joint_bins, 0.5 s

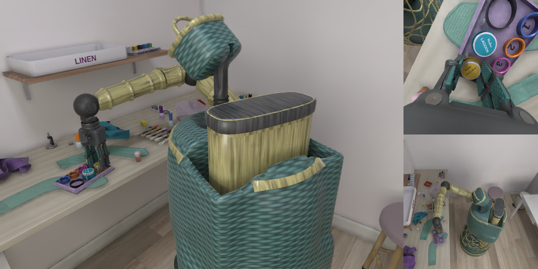R joints 111 -3 90 104 110 85 -29, 460 311 43, 0 0 -100, 72 70 0, 38. Torso joints 377. Base. Camera -613 392 597, 81 -40 -42, -46 -89 -4

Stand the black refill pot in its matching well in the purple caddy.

128 128 128 128 128 128 128 122 128 128 128 128
